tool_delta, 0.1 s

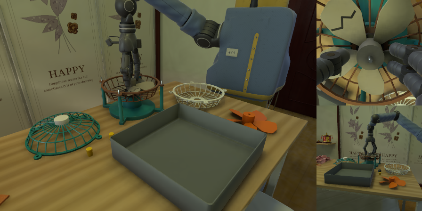R -114 242 777, 0 100 0, 14 0 99, 58, tips 0 -41 177, 15 39 178, -15 39 178. Base. Camera 384, 0 43 90, 100 1 0

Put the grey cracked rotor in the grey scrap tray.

R500500500500500500493t500505500i500494500m500495500 B500500500
